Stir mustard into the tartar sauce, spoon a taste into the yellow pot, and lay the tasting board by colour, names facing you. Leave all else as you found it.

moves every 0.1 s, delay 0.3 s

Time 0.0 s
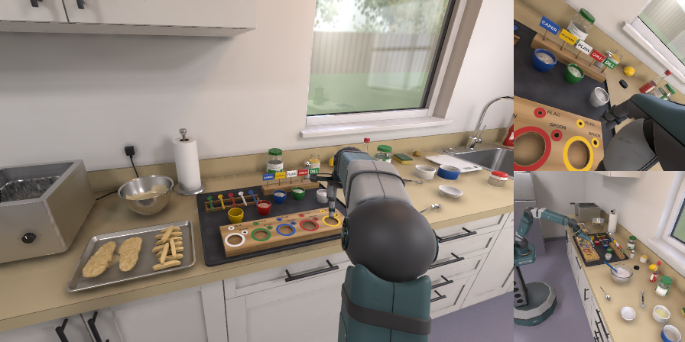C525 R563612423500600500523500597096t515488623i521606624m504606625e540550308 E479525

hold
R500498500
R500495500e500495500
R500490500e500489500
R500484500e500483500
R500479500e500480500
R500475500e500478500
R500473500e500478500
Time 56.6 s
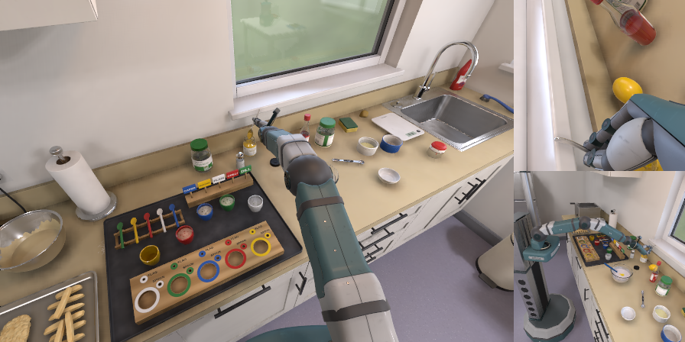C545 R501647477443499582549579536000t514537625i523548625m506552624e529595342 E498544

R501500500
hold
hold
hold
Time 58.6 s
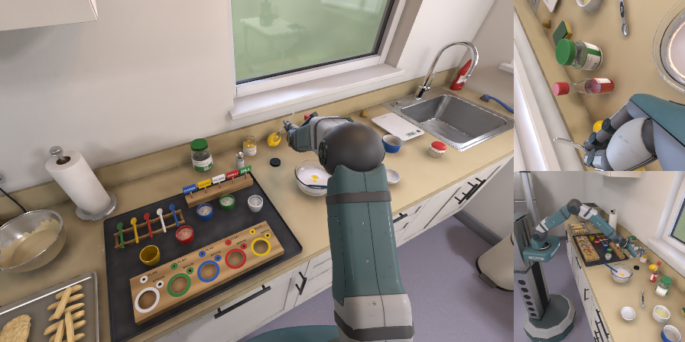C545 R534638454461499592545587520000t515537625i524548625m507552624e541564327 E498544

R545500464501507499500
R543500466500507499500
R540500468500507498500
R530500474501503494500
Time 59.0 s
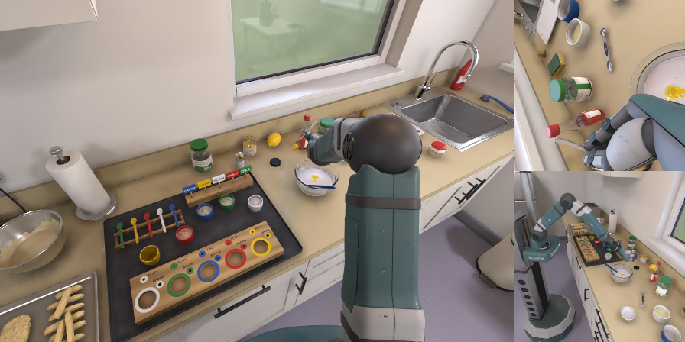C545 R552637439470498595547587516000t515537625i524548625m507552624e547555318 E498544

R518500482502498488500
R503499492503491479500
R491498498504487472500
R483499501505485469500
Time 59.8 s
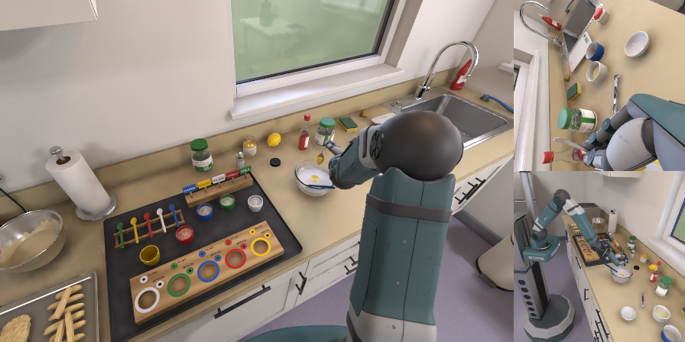C545 R565637424462504593574561528000t515537625i524548625m507552624e552551313 E498544

R482503498504491475500
R488502499503494483500t502511496i499495498
R494500499502497491500
R496500499501498496500
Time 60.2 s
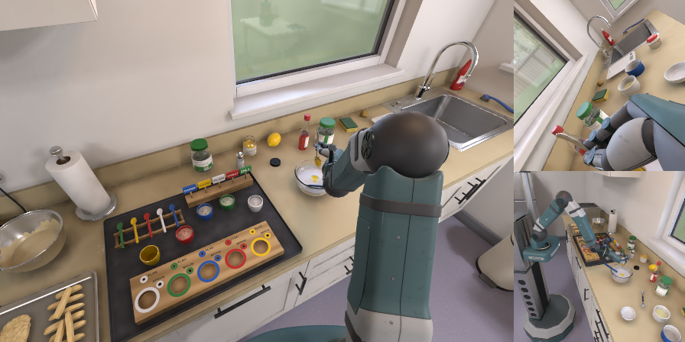C545 R556638423450519585586520546000t515538625i524551626m507552624e551553315 E498544

R497501499501499497500i499498499
R497502499501499496500
R498501500501499496500
R497501500501499496500
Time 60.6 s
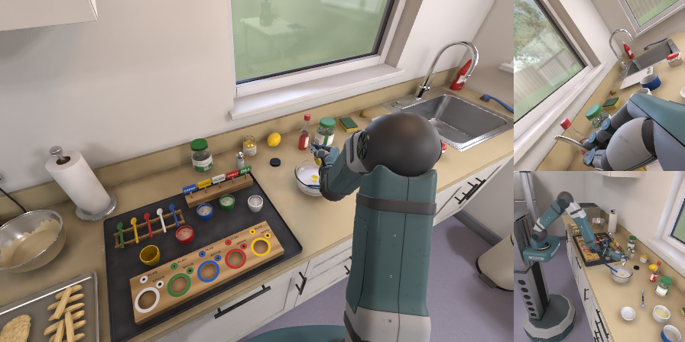C545 R553639422449525582585504552000t515537625i524549625m506552624e550554316 E498544

R497501499501499496500
R497501499500499496500
R498500499500499496500
R498500499501499497500
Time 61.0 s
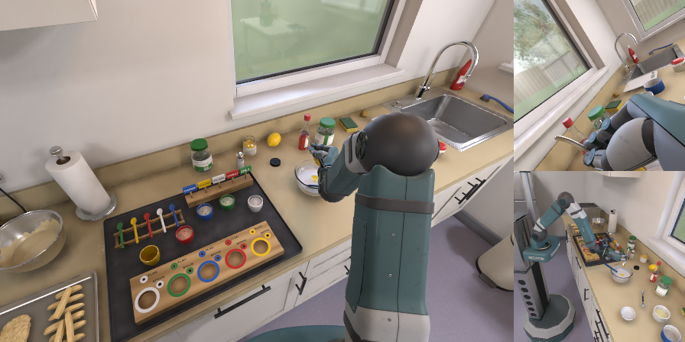C545 R552640422449526582585498553000t515537625i524549625m506552624e550554317 E498544

R497501499501499496500
R497501500501499496500
R497501500501499496500
hold
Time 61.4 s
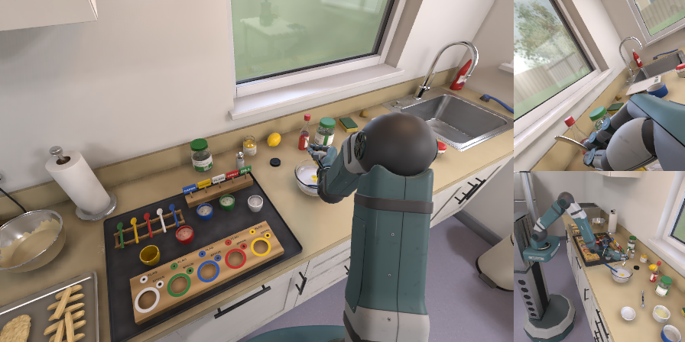C545 R551640422449529581584493555000t515537625i524549625m506552624e550555317 E498544

hold
hold
hold
hold
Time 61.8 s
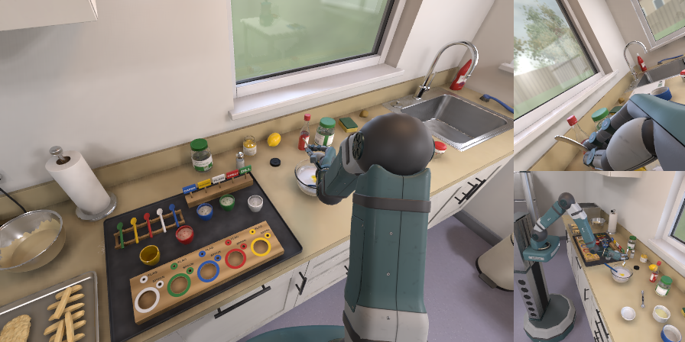C545 R550641422449530581582489556000t515537625i524549625m506552624e549555318 E498544

hold
hold
hold
R503499500499501504500
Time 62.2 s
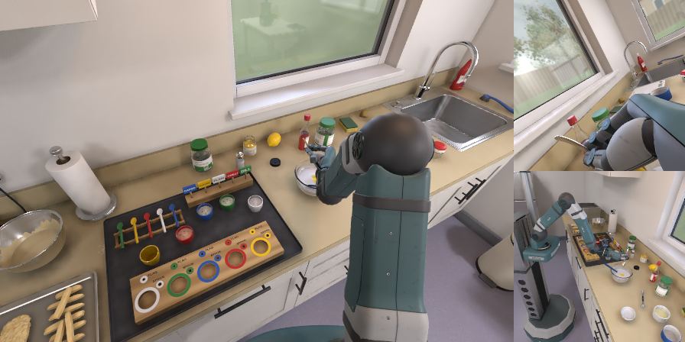C545 R550641422449530581582489556000t515537625i524549625m506552624e549555318 E498544

R505498501498502507500
R506497501498503509500
R506498501498503509500
R506498501498503509500
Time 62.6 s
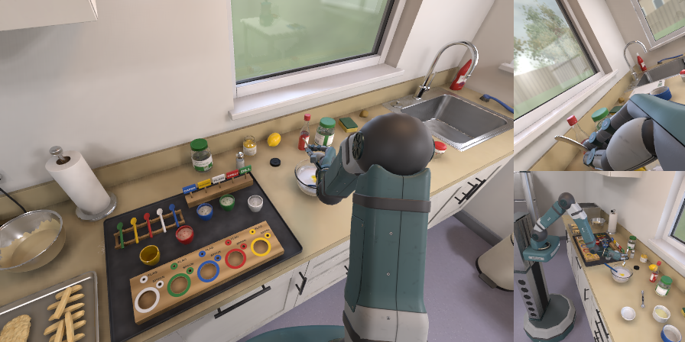C545 R550641422449529581583491555000t515537625i524549625m506552624e549555318 E498544

R505498502499503508500
hold
R501500500500500500500
R499500499500499498500
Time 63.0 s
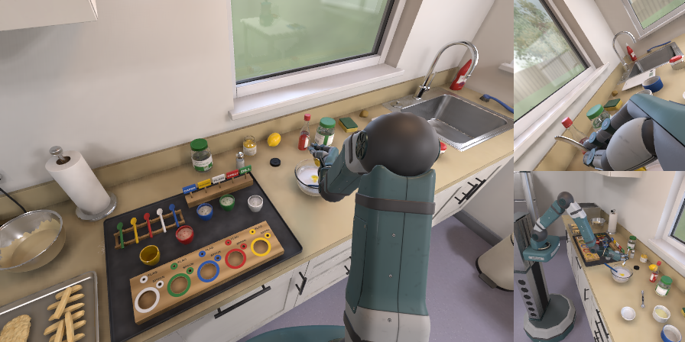C545 R552639422449525582585503552000t515537625i524549625m506552624e550554317 E498544

R498500499500499497500
R498501499500499497500
R499501500501499497500
R499501500501499497500
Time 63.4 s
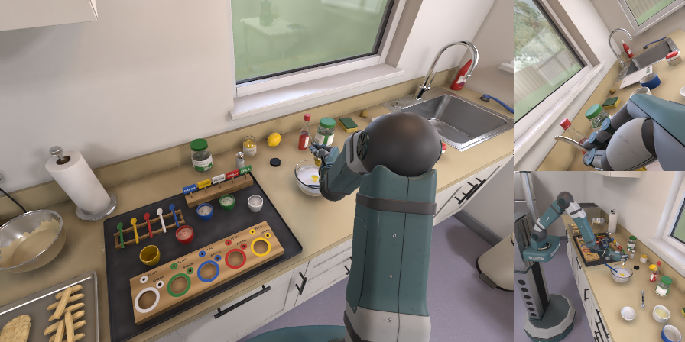C545 R553639422449524583586505551000t515537625i524549625m506552624e550554316 E498544

R498500499
R498500499500499498500
R498500499501499497500
R498501500501499497500
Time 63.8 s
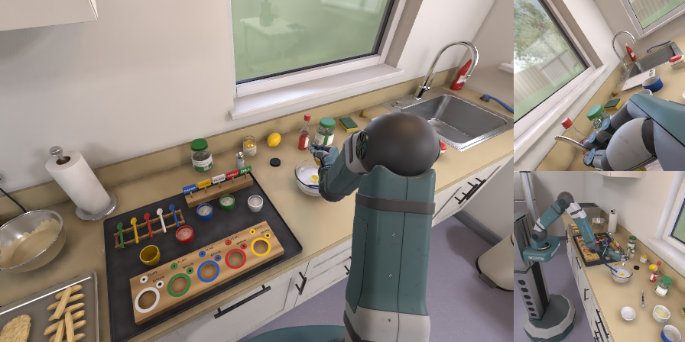C545 R552639422449526582585501553000t515537625i524549625m506552624e550554317 E498544

R498502500500499497500
R498501500500499497500
R498500499501499497500
R498500499501499497500
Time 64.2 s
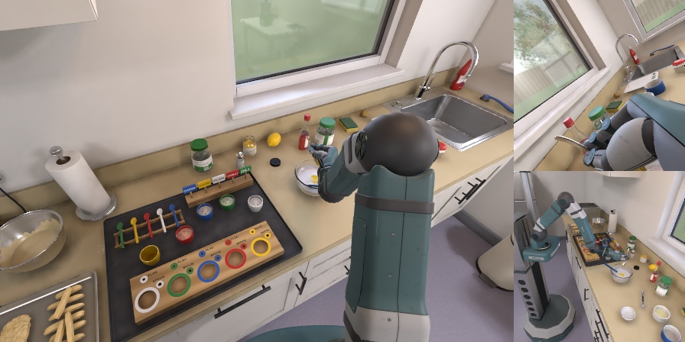C545 R552640422449527582584498554000t515537625i524549625m506552624e550554317 E498544

hold
R499501499500499498500
R498501499500499497500
R498501500501499497500
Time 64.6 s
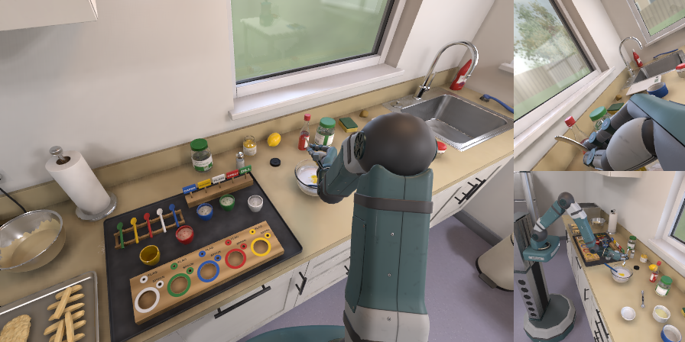C545 R551640422449528581584493555000t515537625i524549625m506552624e550555317 E498544

R498500500501499497500
hold
hold
hold
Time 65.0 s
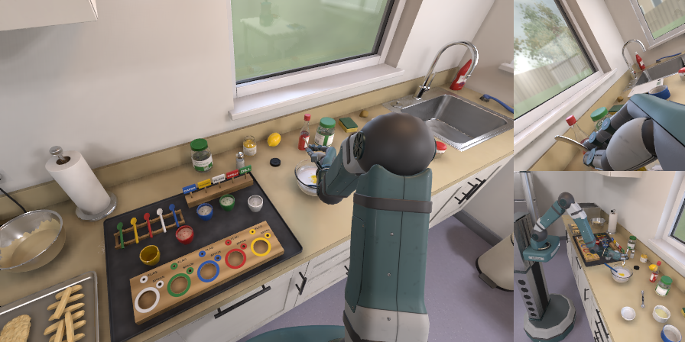C545 R550641422449530581583490555000t515537625i524549625m506552624e549555318 E498544

Rt501512496m499497499
hold
hold
hold
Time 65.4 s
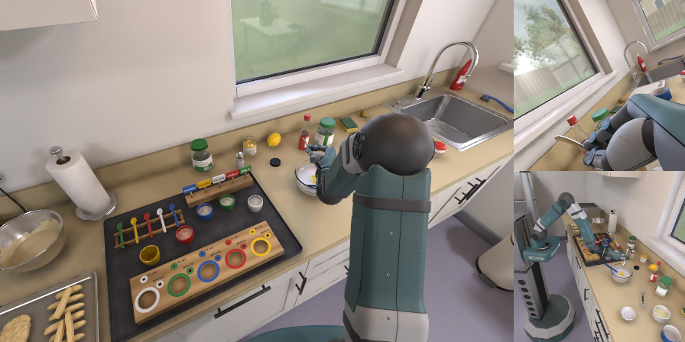C545 R550641421449530581582489556000t515537624i524549625m506552624e549555318 E498544

hold
hold
hold
hold
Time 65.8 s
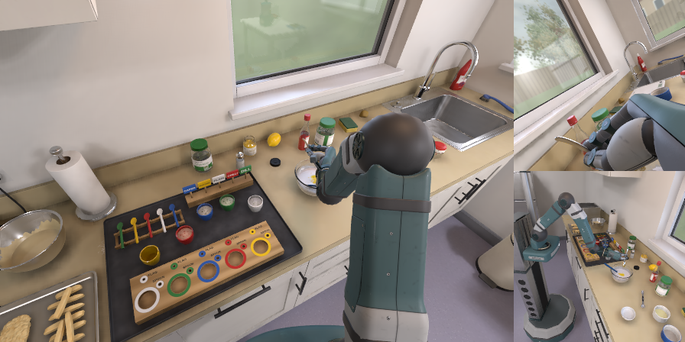C545 R550641421449530581582489556000t514537624i524549625m506553625e549555318 E498544

hold
R501500503495500501500
R502501507488500502500
R503502512478501504500
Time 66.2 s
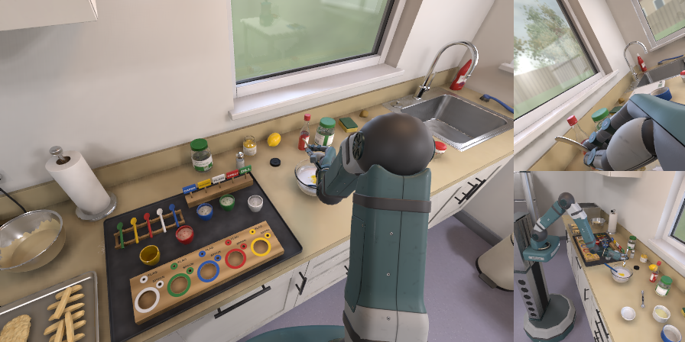C545 R550641421449530581582489556000t514537624i524549625m506553625e549555318 E498544

R504504517470501505500
R504504520465502506500
R505504521463502505500
R510504515465500502500
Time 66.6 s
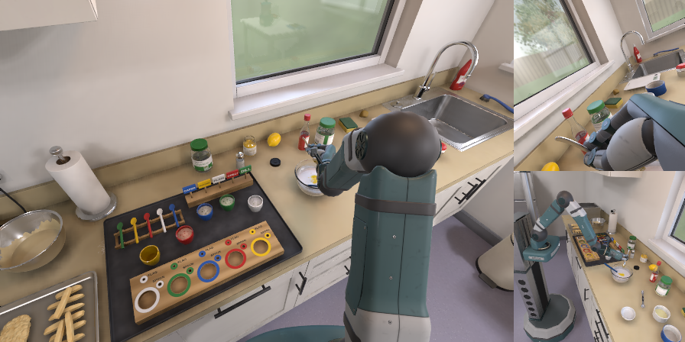C545 R550642424449541575583500556000t514537624i524549625m506553625e549552315 E498544

R516504506468496498500
R524502491475489491500
R531500480482481486500
R534499474486474484500
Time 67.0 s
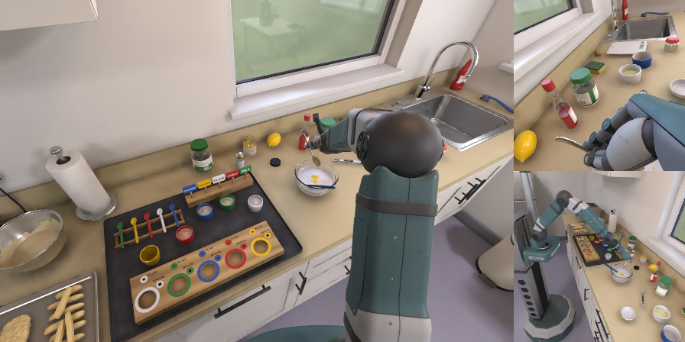C545 R552644431446569549583531547000t514537624i524549625m506553625e550553316 E498544

R532499473487470483500
R530500474488468484500
R529499475488467485500
R529499475488466487500
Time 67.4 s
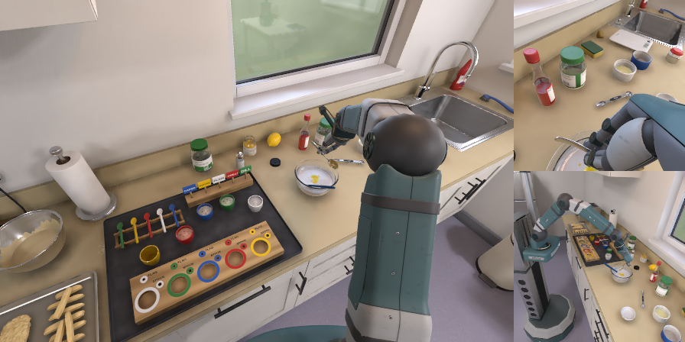C545 R564645424453587515576532556000t514537624i524549625m506553625e554555318 E498544

R528500475488465488500
R528501475489465489500
R528502474489465491500t503512496m500495498
R529505473489467492500
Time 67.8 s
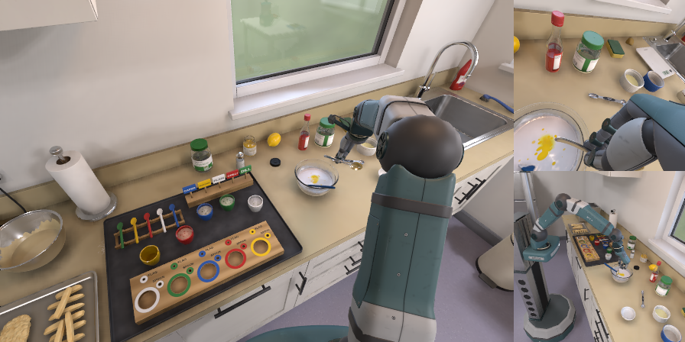C545 R576645412473595482550530581000t514537624i524549625m506553625e558555317 E498544

R529510473490470494500
R527518475492475496500
R523524478494481497500
R515529485496489499500
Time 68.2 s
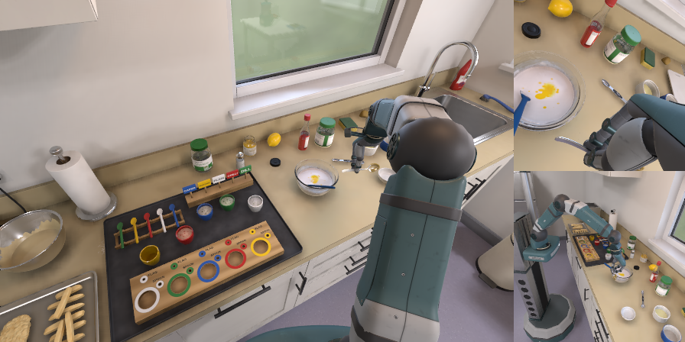C545 R589646401501592461512539591000t514537624i524549625m506553625e562556316 E498544

R508532493498495499500
R503534498499498500500
R501535500
R500535500
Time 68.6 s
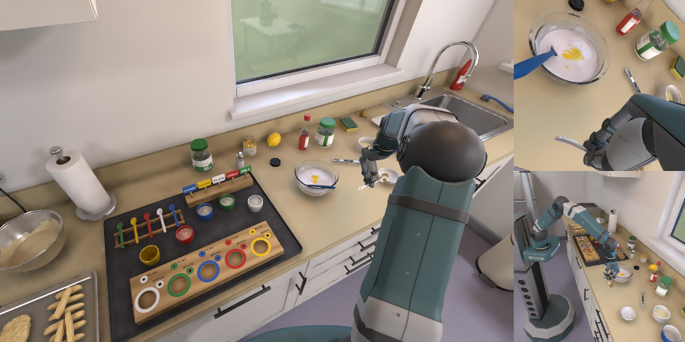C545 R598655392517588455489547588000t515537624i524549625m506553625e566558316 E498544

R500534500
R500531500
R500527499
R500520499
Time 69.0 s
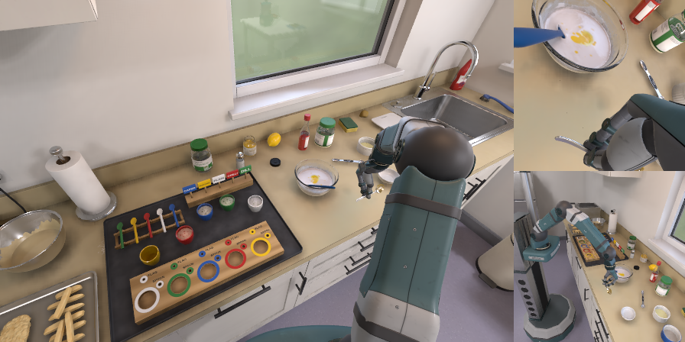C545 R599669391517587454488548587000t515537624i524549625m506553625e569563321 E498544

R500514500
hold
hold
hold
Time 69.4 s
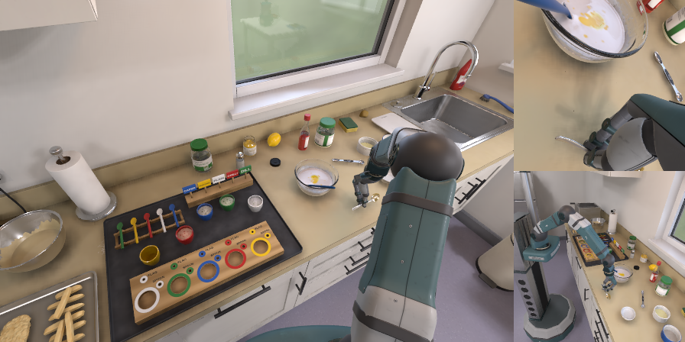C545 R599681391517587454488548587000t515537624i524549625m506553625e570568325 E498544

R500500500
hold
R500500500
hold
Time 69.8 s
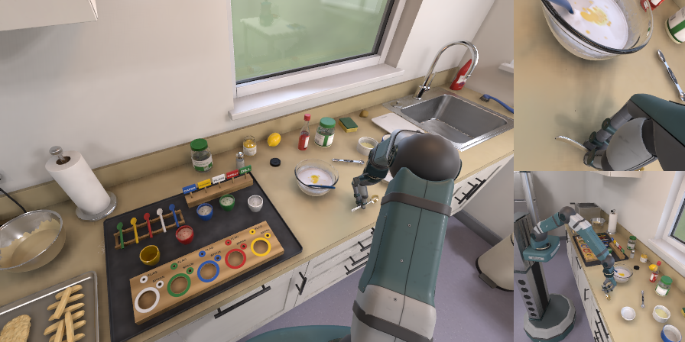C545 R599682391517587454488548587000t515537624i524549625m506553625e571569325 E498544

hold
hold
hold
hold
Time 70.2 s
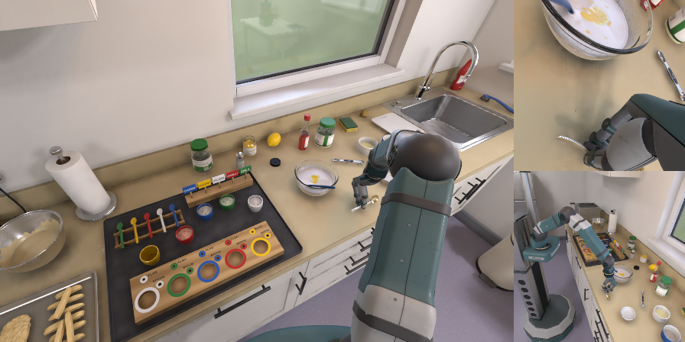C545 R599682391517587454488548587000t515537624i524549625m506553625e571569325 E498544

hold
Rt501510497
Rt501504499i500499500m500498499
Rt500499500i500501500m500501500
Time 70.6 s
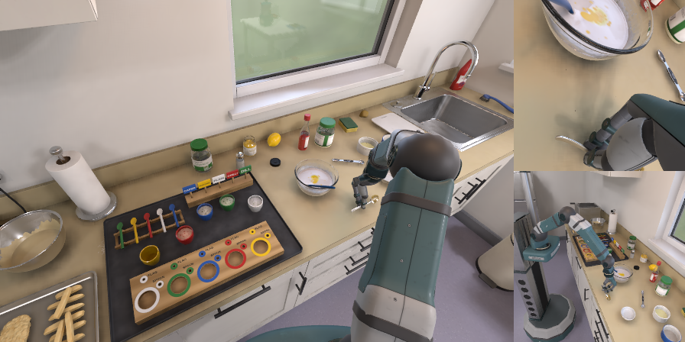C545 R599682391517587454488548587000t515537624i524549625m506553625e570569325 E498544

Rt500497500i500503501m500503500
Rt500495500i500504501m500505500
Rt501488500i500516501m500513500
Rt501490500m500511500
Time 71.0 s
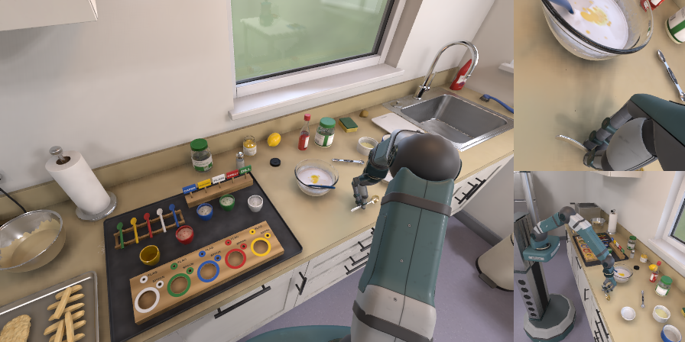C545 R599682391517587454488548587000t515536625i524550626m506553625e570569325 E498544

Rt500496500i499508498
Ri500505499m500502500
Ri500503499
Rt500501500
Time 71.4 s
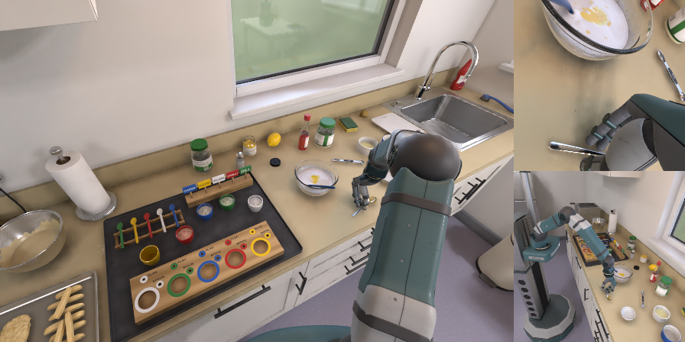C545 R599682391517587454488548587021t515527625i524561627m506564625e570569325 E498544

R500497500
R500492500
R500482500
R499471500
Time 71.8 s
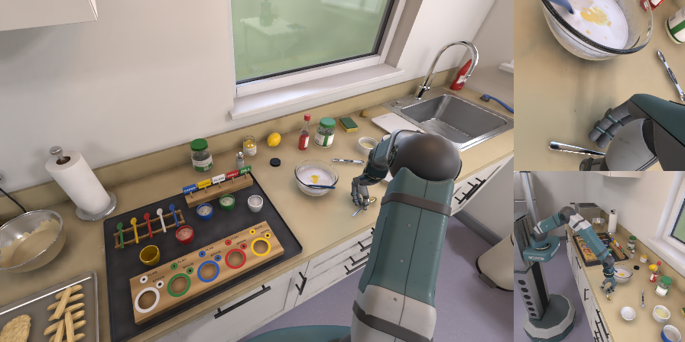C545 R599682391517587454488548587024t515527625i524566625m506566625e570569325 E498544

R498460500502501500500
R497454500503503499500
R498465500503503500500
R499484500501502500500
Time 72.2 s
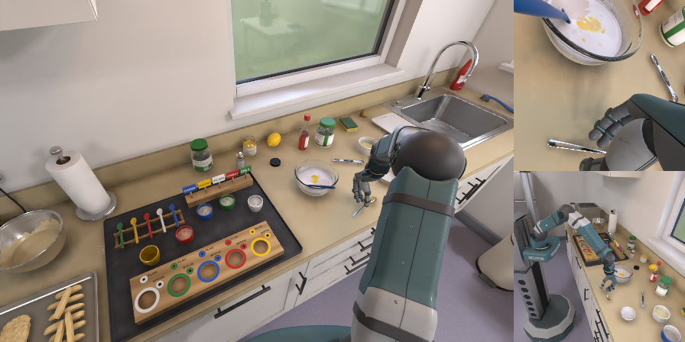C545 R599676391518587455488548587024t515527625i524566625m506566625e569566323 E498544

hold
R500501501
R499500500t500497500i500503500m500503500
R490489504502501500500t500485500i500515500m500515500
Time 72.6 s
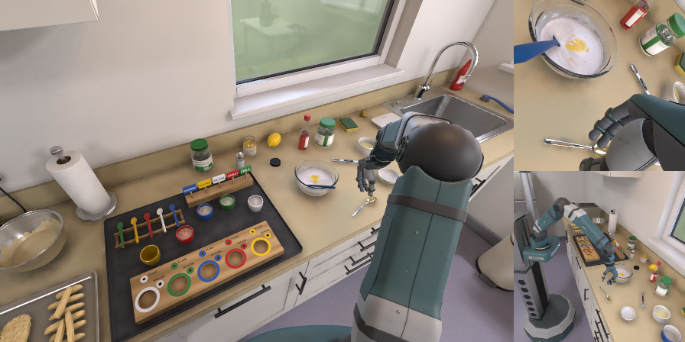C545 R598662392517589457491545589024t515527625i524566625m506566625e567559318 E498544

R478476509506502500500t500478500i500521500m500521500
R463473513507501500500
R453480514506498500500
R447490515505495500500i500503500m500503500
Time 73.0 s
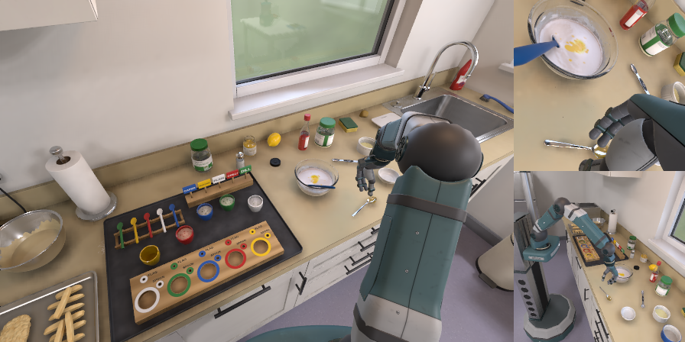C545 R597661392516589458491544589032t515523625i524571625m506571625e566558317 E498544

R445496515504493500500
R443499513503492501500m500501500
R442500512502492501500
R441500509502492501500
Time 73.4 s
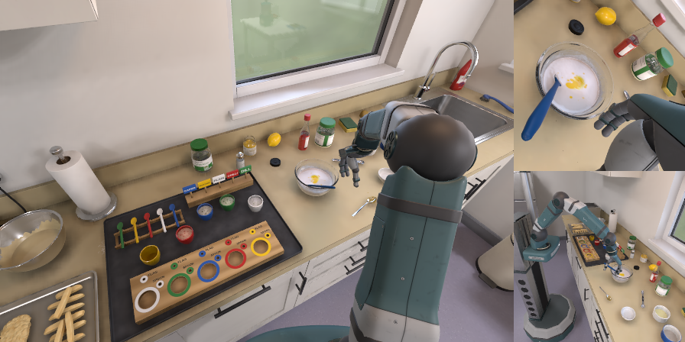C545 R580653398517592466489536593067t515505625i524588625m506588625e558553313 E498544

R441500506503491501500
R441499503503491501500
R441500501502492501500
R440500500502492502500
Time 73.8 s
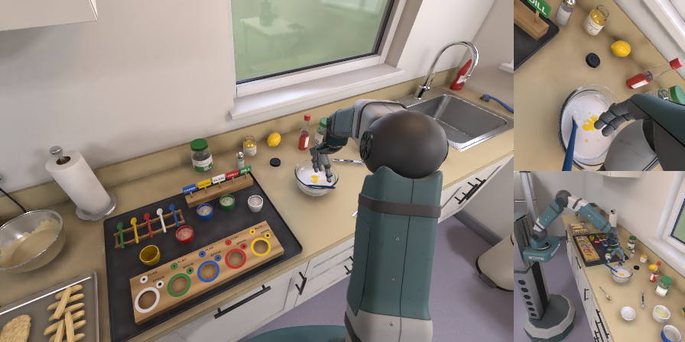C545 R557653403520594471478533592068t515505625i524588625m506588625e549552314 E498544

R440500497503492502500
R441499494503492502500
R442500491502492502500
R442501489502491502500
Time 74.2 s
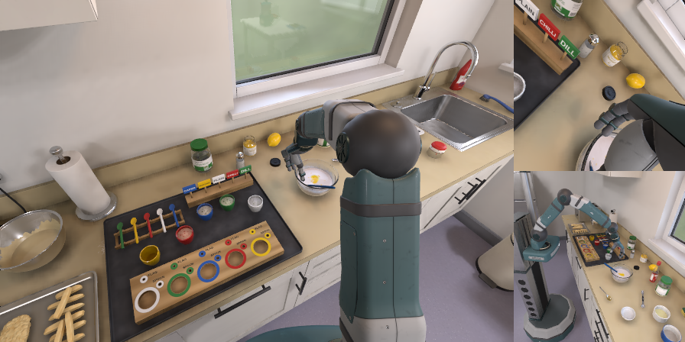C545 R534653404522595477467529590068t515505625i524588625m506588625e540551314 E498544

R442500487502491502500
R442499484502492502500
R443499482502492502500
R444500480502492502500
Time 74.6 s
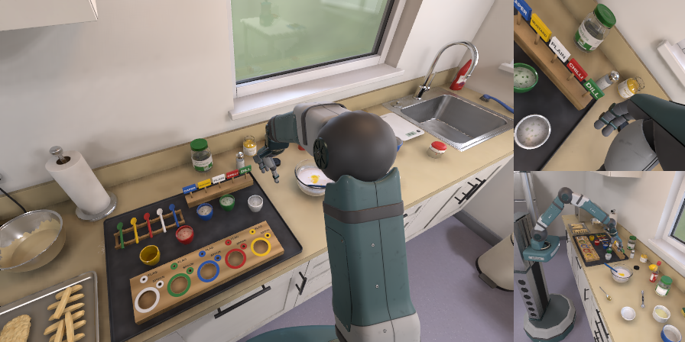C545 R510653401522596483455525586068t515505625i524588625m506588625e532551312 E498544

R445500478502492502500
R446500475502492503500
R447500474502492503500
R448500471501492502500
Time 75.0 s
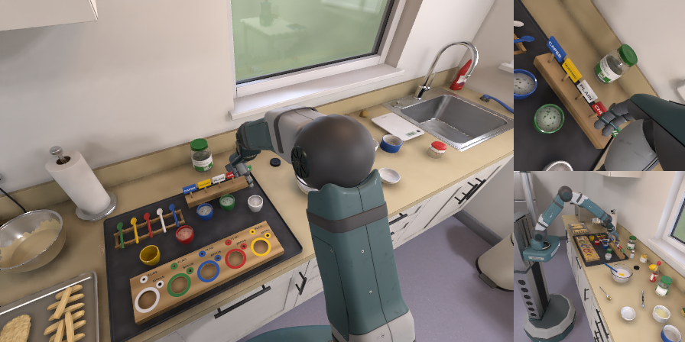C545 R488652394521597489445521580068t515505625i524588625m506588625e524550309 E498544

R449500469501491502500
R451500467501491503500
R452499465501492503500
R454499463501492503500
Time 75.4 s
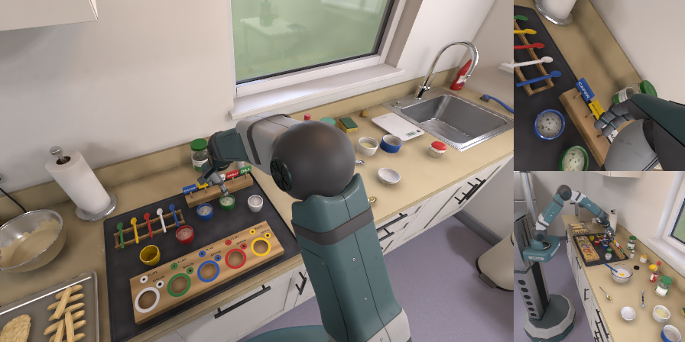C545 R466653384519598493435518574068t515505625i524588625m506588625e517550304 E498544

R455500461501492503500
R457500459500492503500
R458500458500492503500
R460504457500493504500
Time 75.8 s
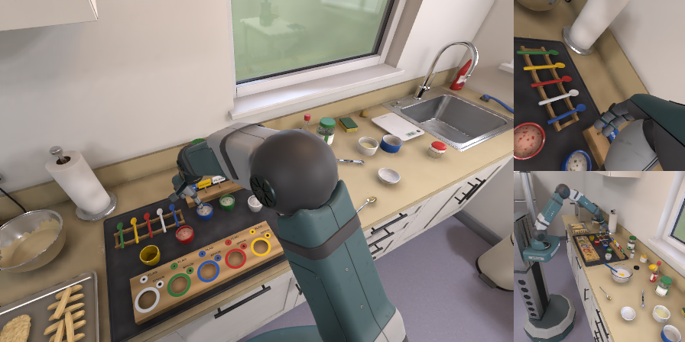C545 R447652371516599497426514565068t515505625i524588625m506588625e511549299 E498544

R462508457501494506500
R467514461500497507500
R474518466500499508500
R483521476500500507500
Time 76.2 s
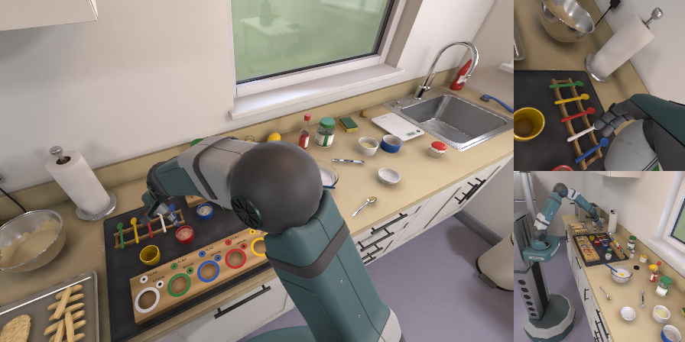C545 R430653355512599500418510557068t515505625i524588625m506588625e506549293 E498544

R491520486500501505500
R496514493
hold
hold
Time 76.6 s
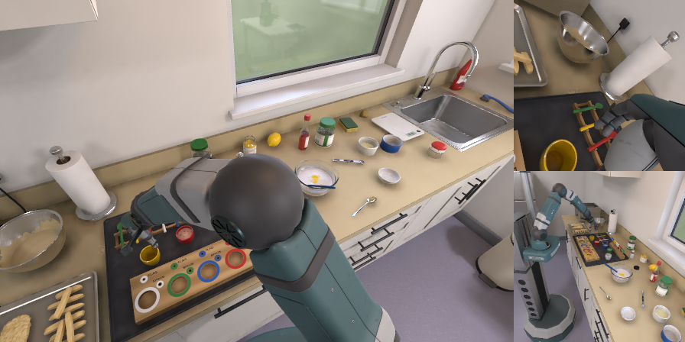C545 R419660341502600500416502554068t515505625i524588625m506588625e501551290 E498544

hold
R500505500
R500511499
R500518499
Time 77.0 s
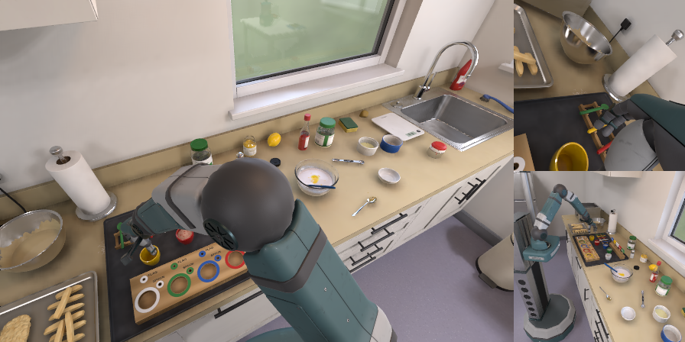C545 R418663340500600500417500555068t515505625i524588625m506588625e499552291 E498544

R500522499
R500522499
R500520499
R500517500
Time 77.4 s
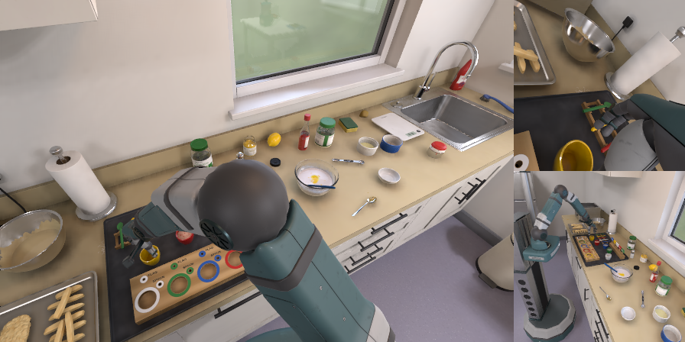C545 R418667339500600500416500555068t515505625i524588625m506588625e497554292 E498544

R500514500
R500508500
hold
hold
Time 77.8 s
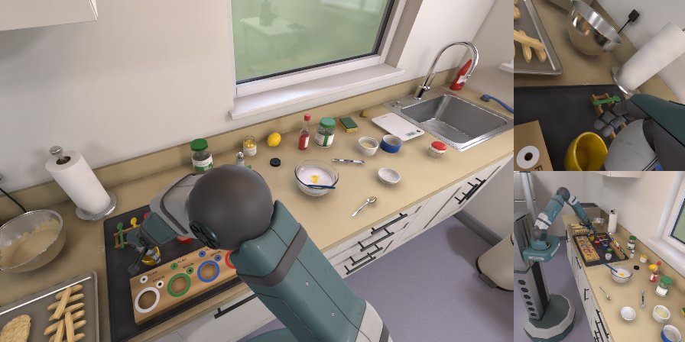C545 R418676339500600500416500555068t515505625i524588625m506588625e494558294 E498544

hold
R500500500500500500500
Rt500504500i500495500m500495500
hold
